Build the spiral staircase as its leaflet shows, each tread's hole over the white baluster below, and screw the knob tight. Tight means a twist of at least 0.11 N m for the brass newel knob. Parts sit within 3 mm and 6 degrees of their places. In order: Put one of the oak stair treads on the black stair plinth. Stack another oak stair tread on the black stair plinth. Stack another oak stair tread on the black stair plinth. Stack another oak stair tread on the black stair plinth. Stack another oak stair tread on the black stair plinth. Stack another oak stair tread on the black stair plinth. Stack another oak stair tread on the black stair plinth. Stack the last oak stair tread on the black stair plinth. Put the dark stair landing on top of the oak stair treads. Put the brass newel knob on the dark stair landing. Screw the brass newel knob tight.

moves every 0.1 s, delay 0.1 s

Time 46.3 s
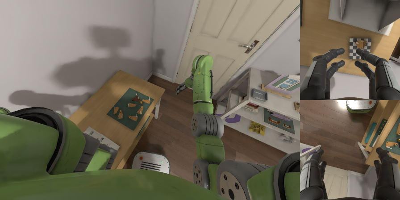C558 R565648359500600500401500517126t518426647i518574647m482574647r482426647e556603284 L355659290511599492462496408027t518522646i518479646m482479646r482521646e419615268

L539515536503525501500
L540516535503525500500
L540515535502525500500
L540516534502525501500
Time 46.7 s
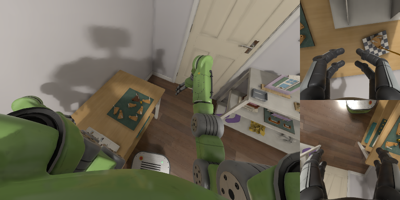C558 R565648359500600500401500517126t518426647i518574647m482574647r482426647e556603284 L371665307506599492430498429027t518522646i518479646m482479646r482521646e431621270

L540516534502524501500
L540516534502525501500
L540516534501525501500
L540516533501525501500
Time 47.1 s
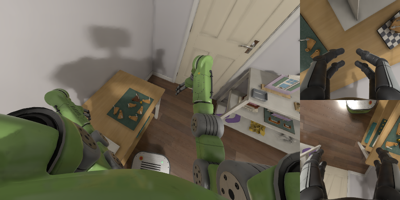C558 R565648359500600500401500517126t518426647i518574647m482574647r482426647e556603284 L386671320501600492411498455027t518522646i518479646m482479646r482521646e437626270

L539515533501524501500
L540516533501524501500
L540516532500525501500
L540517532500525501500
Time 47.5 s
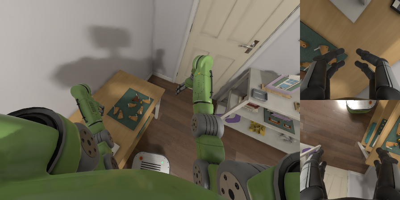C558 R565648359500600500401500517126t518426647i518574647m482574647r482426647e556603284 L405680336496600492400495495027t518522646i518479646m482479646r482521646e443630274

L540517532500524501500
L539518530499524501500
L537518529499524502500
L534517527499522501500
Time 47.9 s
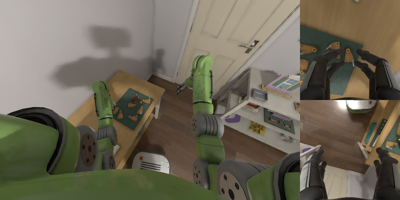C558 R565648359500600500401500517126t518426647i518574647m482574647r482426647e556603284 L422688350490599491405494532027t518522646i518479646m482479646r482521646e446631281

L530514523499518501500
L523512517500514500500
L515511511500510500500
L508506505500505500500
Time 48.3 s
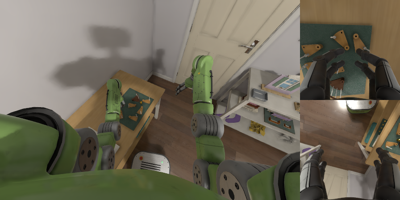C558 R565648359500600500401500517126t518426647i518574647m482574647r482426647e555603283 L433694359487599492416493554027t518522646i518479646m482479646r482521646e449631287

hold
L499499499
L499499499
hold
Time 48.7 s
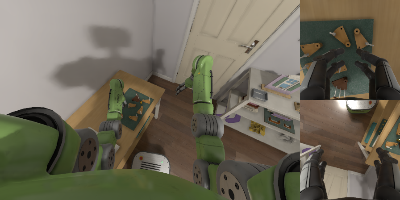C558 R565648359500600500401500517126t518426647i518574647m482574647r482426647e556603284 L434695360487599492418493557027t518522646i518479646m482479646r482521646e449631288

hold
hold
L499499499
hold
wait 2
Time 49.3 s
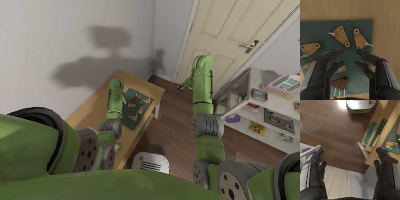C558 R565648359500600500401500517126t518426647i518574647m482574647r482426647e556603284 L434695360487599492418493556027t518522646i518479646m482479646r482521646e449631288

L500508495
L499517493500498500500
L499523494
L500524497
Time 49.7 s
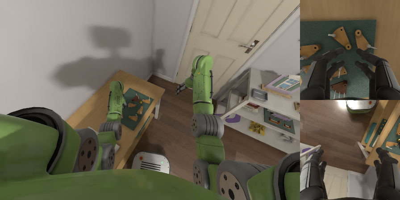C558 R565648359500600500401500517126t518426647i518574647m482574647r482426647e556603284 L434702359487599492417493555027t518522646i518479646m482479646r482521646e449633287

L501522498501500500500
L500518499t500498500i500502500m500501500r500499500
L500513499i500503499m500503499r500497499
L500509499t500492497i500512496m500512496r500488496
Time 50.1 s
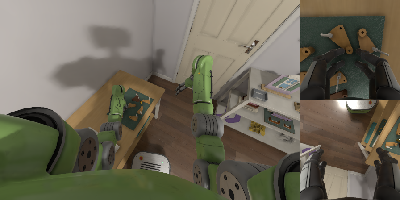C558 R565648359500600500401500517126t518426647i518574647m482574647r482426647e556603284 L434710358487599492417493555025t518521646i518480646m482480646r482520646e449635287

Lt500499500i500501500m500501500r500499500
L500501499t500494499i500509498m500508498r500492498
Lt500495499i500507498m500506498r500494498
Lt500492498i500511497m500510497r500490497
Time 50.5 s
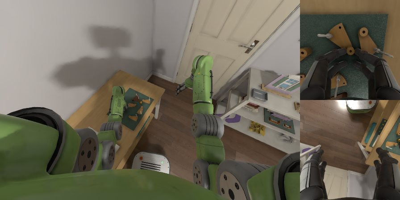C558 R565648359500600500401500517126t518426647i518574647m482574647r482426647e556603284 L434711359487599493417493555014t518516645i518486645m482488644r482512644e449635287

Lt500487495i500518493m500516494r500485494
Lt500484493i500522490m500516492r500484492
Lt500482493i500524489m500516493r500484493
Lm500515493r500484493
Lr500485493
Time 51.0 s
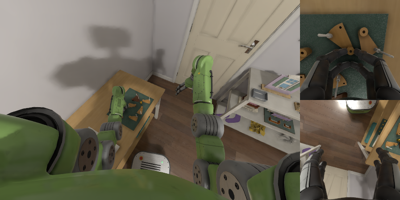C558 R565648359500600500401500517126t518426647i518574647m482574647r482426647e556603284 L434711359487599493417493555012t518515646i518487645m482495642r482505642e449635287

Lt500483492
L501497499
L501485499
L499470498
L495458495500497500500
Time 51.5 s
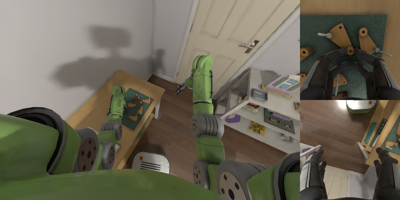C558 R565648358500600500401500517126t518426647i518574647m482574647r482426647e556603284 L434707358487599493417493555012t518514645i518487645m482495642r482505642e449634286

L489454491500494500500
L478460484501488499500
L467468476501482499500
L460475471501479499500
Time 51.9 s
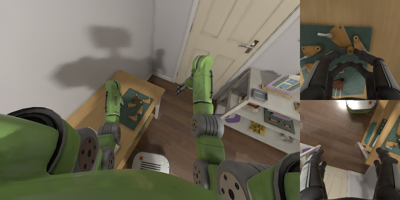C558 R565648359500600500401500517126t518426647i518574647m482574647r482426647e555603284 L429691355488599493412493547012t518514645i518487645m482495642r482505642e448632282

L458479469501478499500
L457481468501477499500
L457481468501476499500
L457481467501476499500
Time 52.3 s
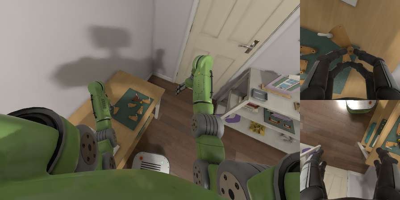C558 R565648359500600500401500517126t518426647i518574647m482574647r482426647e556603284 L410681341493600493401494512012t518514645i518487645m482495642r482505642e443631274

L457481467500477499500
L457482466499477499500
L457482466499477499500
L457482466500477499500
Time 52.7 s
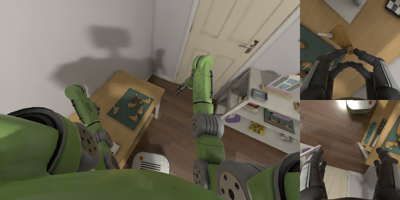C558 R565648359500600500401500517126t518426647i518574647m482574647r482426647e556603284 L392673327498600493402496478012t518514645i518487645m482495642r482505642e438628272

L457482466500477500500
L458482465499477500500
L459482465498477499500
L458481465498477499500
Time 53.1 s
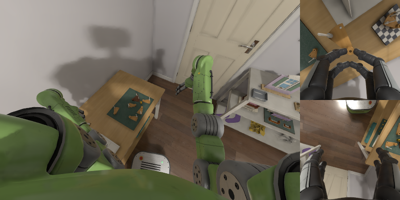C558 R565648359500600500401500517126t518426647i518574647m482574647r482426647e556603284 L373666313502600493415498447012t518514645i518487645m482495642r482505642e429622271

L459482465499477499500
L459485464499477500500
L458489463498477500500
L458493463498476499500
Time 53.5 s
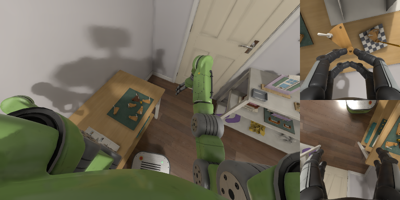C558 R565648359500600500401500517126t518426647i518574647m482574647r482426647e556603284 L358660300506600493435498424012t518514645i518487645m482495642r482505642e420618271

L459497463497476499500
L463500466497479500500i500525488m500515492r500485492
L468501470498482500500
L476502476498485501500
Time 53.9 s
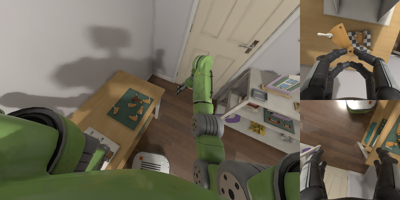C558 R566648359500600500401500517126t518426647i518574647m482574647r482426647e556603284 L339659284512599492468496405012t518514645i518487645m482495642r482505642e402613267

L484503483499490501500
L492502491499495501500
hold
L501499499500500501500
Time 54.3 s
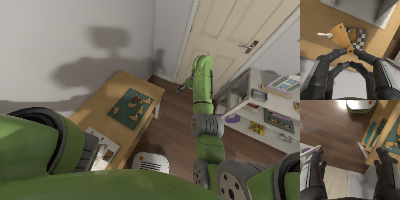C558 R566648359500600500401500517126t518426647i518574647m482574647r482426647e556603284 L332660278513599492480494402012t518514645i518487645m482495642r482505642e398613266

hold
L501500498
L502501493501499500500
Re500501501 L503501487501497499500e502497494
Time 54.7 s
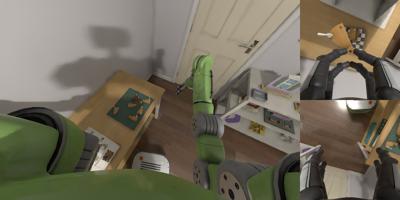C558 R566648359500600500401500517126t518426647i518574647m482574647r482426647e556603284 L332660277512599492480495402012t518514645i518487645m482495642r482505642e398614265

L503501484502496499500
L503500484502496499500
L503501487
L502500491500498499500
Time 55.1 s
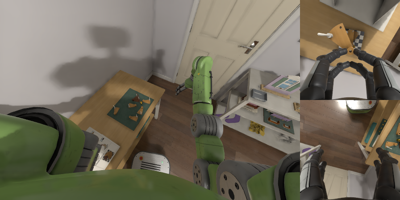C558 R566649359500600500401500517126t518426647i518574647m482574647r482426647e556604284 L333662272514599495485497401012t518514645i518487645m482495642r482505642e399614263

L501500494
L501500496
L501502497501500500500
L501504498
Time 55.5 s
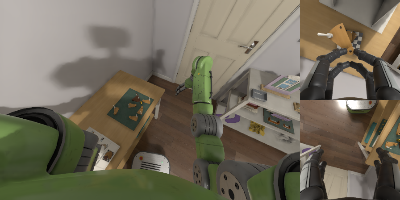C558 R566649359500600500401500517126t518426647i518574647m482574647r482426647e556604284 L333662270515599495487497401012t518514645i518487645m482495642r482505642e399614261

L501504499
L501504499
L501506499
L501508499
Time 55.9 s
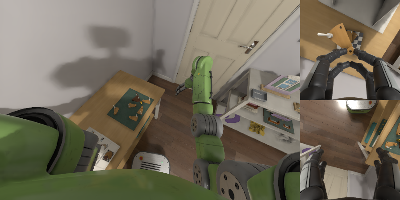C558 R566649359500600500401500517126t518426647i518574647m482574647r482426647e556604284 L333665270515599496487498401012t518514645i518487645m482495642r482505642e399616262

L502506499
L502504500
L501502500
L500501499
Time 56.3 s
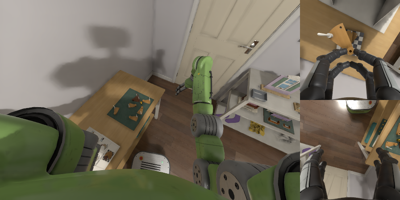C558 R566649359500600500401500517126t518426647i518574647m482574647r482426647e556604284 L333667270515599496487498401011t518514645i518487645m482495642r482505642e399617262

L500502498
L501503497
L501504498
L501502500
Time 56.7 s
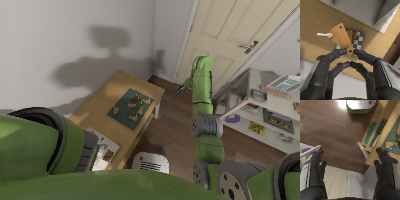C558 R566649359500600500401500517126t518426647i518574647m482574647r482426647e556604284 L333668269515599496487498401011t518514645i518487645m482495642r482505642e399618261

hold
hold
hold
hold
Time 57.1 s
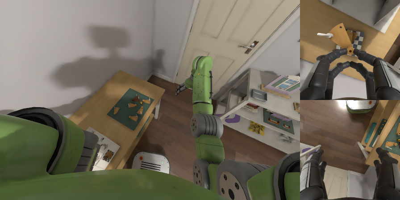C558 R566649359500600500401500517126t518426647i518574647m482574647r482426647e556604285 L333668270515599496487498401011t518514645i518487645m482495642r482505642e400618262

hold
L501499499
hold
hold
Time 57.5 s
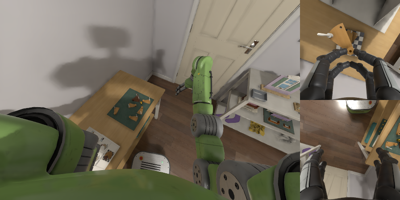C558 R566649359500600500401500517126t518426647i518574647m482574647r482426647e556604284 L333668270515599496487498401011t518514645i518487645m482495642r482505642e400618261

L502503499
L502508499500499500500
L502513499499499500500
L502517500498500499500
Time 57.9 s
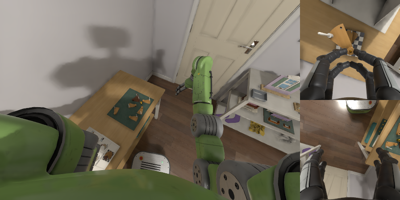C558 R566649359500600500401500517126t518426647i518574647m482574647r482426647e556604285 L334671270515599496488498401011t518514645i518487645m482495642r482505642e400620262

L501521500498500499500
L501524500498500499500
L502523499498500500500
L502520499498500500500
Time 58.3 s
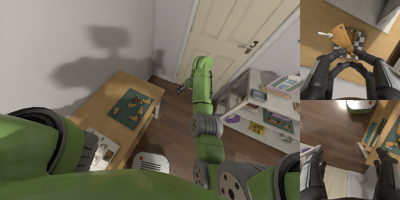C558 R566649359500600500401500517126t518426647i518574647m482574647r482426647e556604285 L334679270517598493488495401011t518515645i518487645m482495642r482505642e399622262

L502516499
L502513499
L502509499
L501507499
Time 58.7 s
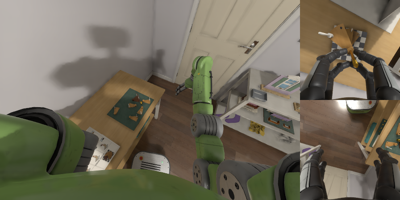C558 R566649359500600500401500517126t518426647i518574647m482574647r482426647e556604284 L334687270517598491487493401011t518514645i518487645m482495642r482505642e399624263

L502506500500501500500
L502505500500503500500
L502506500501503500500
L502507500501502500500
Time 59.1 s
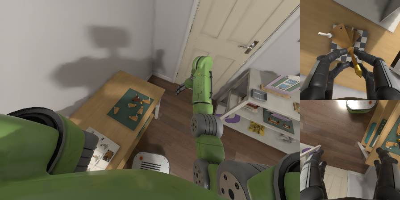C558 R566649359500600500401500517126t518426647i518574647m482574647r482426647e556604285 L334689270517598490485493401011t518515645i518487645m482495642r482505642e399624263

Lt500484493i500525487
hold
L501500499
hold
